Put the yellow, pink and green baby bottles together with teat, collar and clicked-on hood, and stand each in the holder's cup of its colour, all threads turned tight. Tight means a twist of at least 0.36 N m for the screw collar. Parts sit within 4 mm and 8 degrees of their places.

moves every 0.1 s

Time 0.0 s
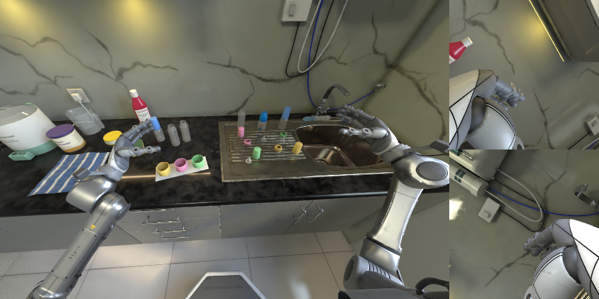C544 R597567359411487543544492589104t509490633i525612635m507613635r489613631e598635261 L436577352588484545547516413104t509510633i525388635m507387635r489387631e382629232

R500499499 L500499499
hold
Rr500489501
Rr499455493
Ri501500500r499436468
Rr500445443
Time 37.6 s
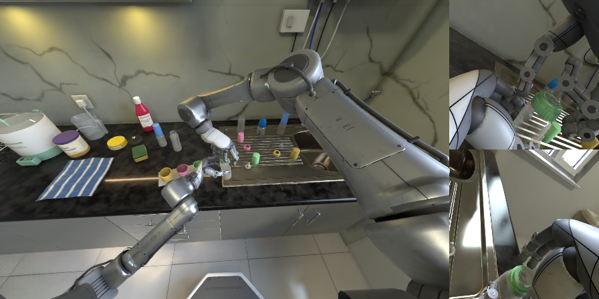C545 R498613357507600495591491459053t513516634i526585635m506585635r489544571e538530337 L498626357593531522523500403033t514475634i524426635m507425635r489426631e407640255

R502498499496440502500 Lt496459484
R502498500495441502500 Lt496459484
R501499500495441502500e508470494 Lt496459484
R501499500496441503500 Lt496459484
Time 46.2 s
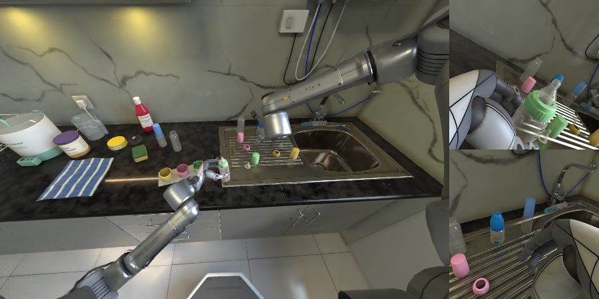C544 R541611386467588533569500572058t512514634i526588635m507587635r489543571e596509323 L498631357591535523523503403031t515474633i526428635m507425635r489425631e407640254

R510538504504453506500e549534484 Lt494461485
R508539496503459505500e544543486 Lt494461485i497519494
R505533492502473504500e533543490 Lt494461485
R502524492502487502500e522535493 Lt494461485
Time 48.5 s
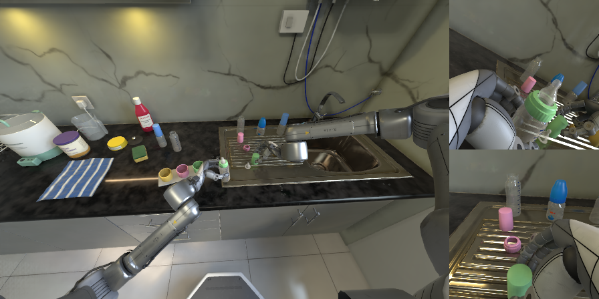C544 R540641385447584509516500599041t514521634i526579635m507578635r489543571e616543318 L498632357591535523523503403031t515474633i526429635m507425635r490425631e407640254

R498503499t501504500i500496500m500495500e501510500 Lt495461485
Rt501504500i500496500m500495500e502505498 Lt495462485
Rt501504500i500496500m500495500 Lt495462485
R499500499t501504500i500496500m500495500 Lt495462485
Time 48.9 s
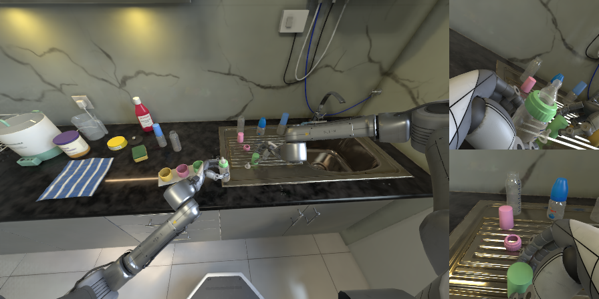C544 R539642386447584509516500599033t514525634i526574635m507573635r489543571e617545318 L498631357591535523523503403031t515474633i526428635m507425635r490425631e407640254

Rt500499500i500496500m500501500 Lt495462485r500507498
Ri500495500m500501500 Lt495462485
Rt501511498i499496499m500495498 Lt495462485
Rt503528492i498490497m499486495r500501497 Lt495462485
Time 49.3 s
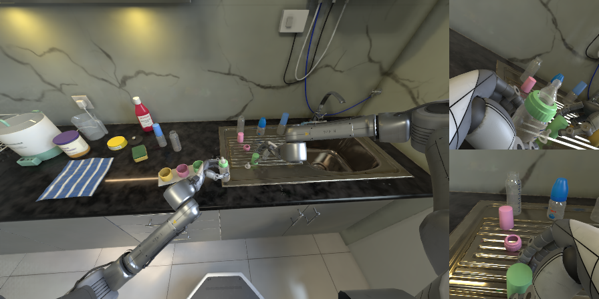C544 R539642386447584509516499599031t514524634i526570636m507572635r489543571e617545318 L498631357591535523523503403031t515474633i526429635m507425635r490425631e407640254

R499500498t504534489i497487495m499484494r500500497 Lt495462485r500506499
Rt503531489i498486495r500500497 Lt495462485
Rt503529490i498485495m500485494r500500497 Lt495462485
Rt502528490r500500497 Lt495462485
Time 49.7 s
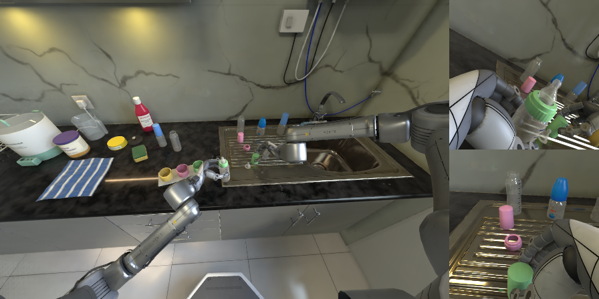C544 R539642385447584509516499599024t515530633i526570635m507570635r489544567e617545318 L498631357591535523523503403031t515474633i526428635m507425635r489425631e407640254

Rt502527491r500500497 Lt495462485
R498497499t502527491r500501497 Lt495462485
R495488496t502527491r500501497 Lt495462485
R490477492t502528491r500501497 Lt495462485
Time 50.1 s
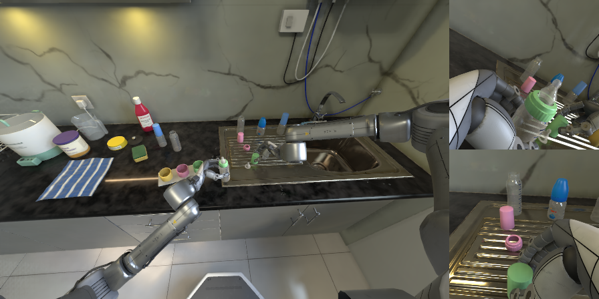C545 R539640385447584509516500599024t515530633i526569635m507569635r489544563e617544317 L498631357591535523523503403031t515474633i526428635m507425635r489425631e407640254

R482466488502502498500t502528491r500501497 Lt494462485
R475460484503504497500t502528491 Lt494462485
R470456482504504497500t502532488i498485495m499484493r500501499e491480505 Lt494462485
R469455481504504497500t503536485i498483494m498482492r500501499 Lt494462485
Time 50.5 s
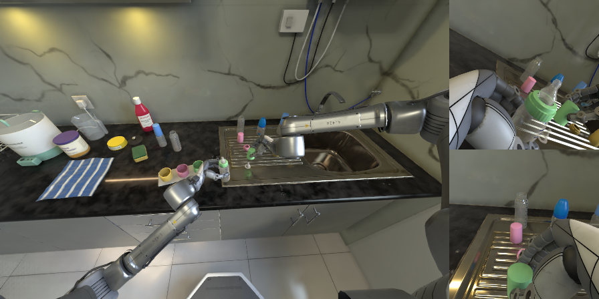C544 R530624379450585515520495598023t515530634i526569635m507569635r489545561e616537317 L498631357591535523523503403031t515474633i526428635m507425635r489425631e407640254

R467456479504505496500t503539483i497481493m498480491 Lt494462485r500507498
R466458477504505496500t503539483 Lt494462485
R464461474503505496500t503538483 Lt494462485
R462464473503505496500t503538483e462481520 Lt494462485
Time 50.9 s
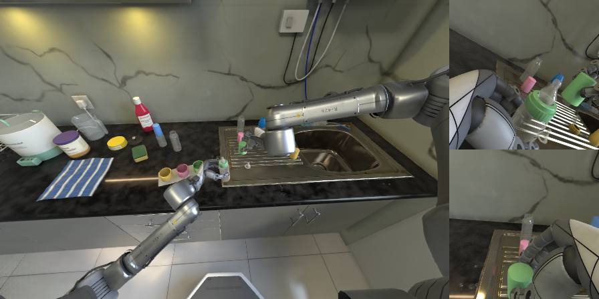C544 R517607370456587523527488596022t515531633i525569635m506569635r489546560e608529322 L498631357591535523523503403031t515474633i526429635m507425635r489425630e407640254

R460467471504505496500t503538483i498480493e455481522 Lt494462485r500506499
R459470470504505496500t503538483 Lt494462485
R462478471503504496500t502538483 Lt494462485
R467487475t502538483 Lt494462486
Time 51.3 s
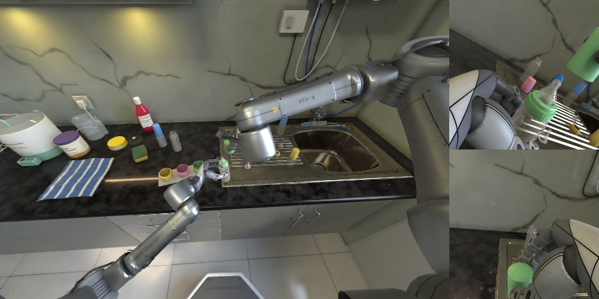C544 R503596360462588530533482593022t515531633i526569635m506569635r489546560e589522331 L498631357591535523523503403031t515474633i526428635m507425635r489425631e407640254

R477498482501501499500t502538483 Lt494462486
R487507490t502538483 Lt494462486i496520493
R495515495t502538483 Lt494462485
R500518499t502538483 Lt494462485
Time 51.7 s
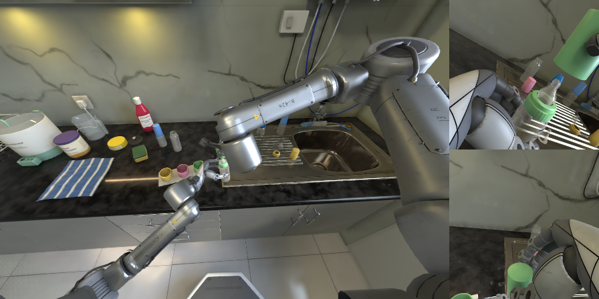C544 R495597354464588532534480592022t515531633i526569635m506569635r489546560e579524334 L498631357591535523523503403031t515474633i525428635m507425635r489425631e407640254

R502519500t502538483 Lt494462486r501507498
R502516500t501538483 Lt494462486
R501510499t501538483 Lt494462486
Rt501539483 Lt494462486r500506499
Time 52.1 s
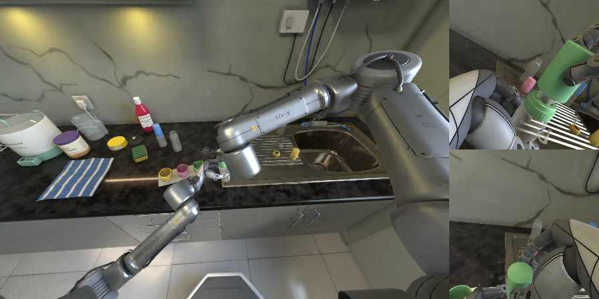C544 R495604354464588532534481592024t515530634i526570635m506569635r489546560e579529335 L498631357591535523523503403031t515474633i524428635m507425635r490425630e407640254

Rt501539483 Lt494462486
Rt501540483 Lt494462486
Rt501540482 Lt494462486
Rt501540482 Lt494462486m500514495
R501499499t501541482 Lt494462486
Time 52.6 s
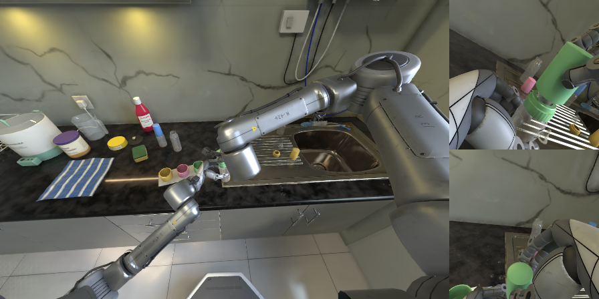C544 R495604354464588532534481592026t515528634i526570635m506570635r489546560e579529336 L498631357591535523523503403031t515474633i524428635m507425635r489425631e407640254

Rt501541482 Lt494462486
Rt501542482 Lt494462485m499513495
Rt501542482m500480491 Lt494462485
Rt501542482 Lt493462485
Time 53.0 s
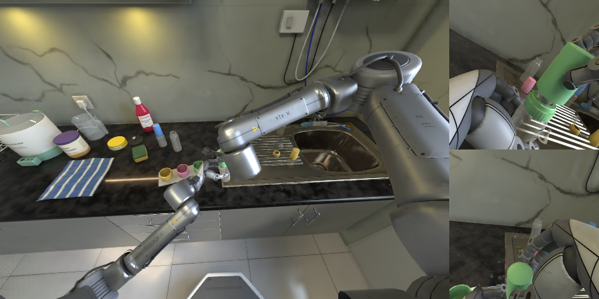C544 R495604354464588532534481592027t515527634i527570635m506570635r489546560e579529335 L498631357591535523523503403031t515474633i524428635m507425635r489425631e407640254

Rt501542482 Lt493462486r500507498
R500502500500501498500t501542482 Lt493462486
R498506500500501495500t501542482 Lt493462486
R498508500501500495500t501542482 Lt493462485
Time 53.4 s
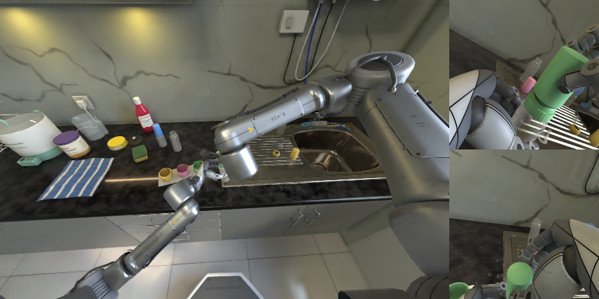C544 R495606354468589532533479592027t515527634i527570635m506570635r489546560e577529336 L498631357591535523523503403031t515474633i524428635m507425635r489425630e407640254

R499507500t501542482 Lt493462485r501506499
R501504500t501542482 Lt493462485
R503501502t501542482m500480490 Lt493462486
R504500504497501502500t501542482 Lt493462486
